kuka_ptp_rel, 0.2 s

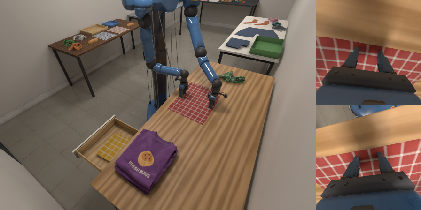R joints -35 -1 93 0 -92 9, 364 -14 817, 0 0 -100, -45 89 0, 54. L joints -11 38 35 0 -73 -142, 617 115 817, 0 0 -100, 45 -89 0, 54. Torso joints 767. Base. Camera 1313 -754 1798, -65 32 -68, 48 88 -4

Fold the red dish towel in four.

R: PTP_REL {A1 -0.03, A2 -0.08, A3 -0.17, A4 0.01, A5 0.25, A6 0.03}
L: PTP_REL {A1 -0.02, A2 0.70, A3 -1.88, A4 -0.01, A5 1.17, A6 0.02}
